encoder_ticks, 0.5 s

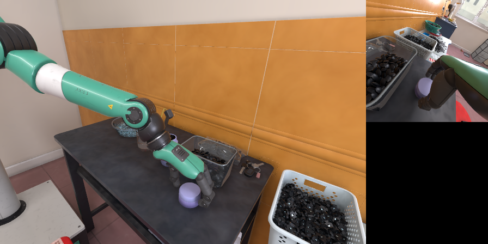R joints -30 40 34 -12 -37 35, 753 387 41, -2 17 -98, 100 9 0, 75, tips 21 10 153, 30 105 155, 6 106 155. Camera 980 58 428, -57 72 -40, 77 63 3
1712,2502,2430,1915,1632,2445,75,21,10,153,30,105,155,6,106,155

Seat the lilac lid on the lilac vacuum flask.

1711,2512,2400,1907,1651,2455,75,21,10,153,30,105,155,6,105,155
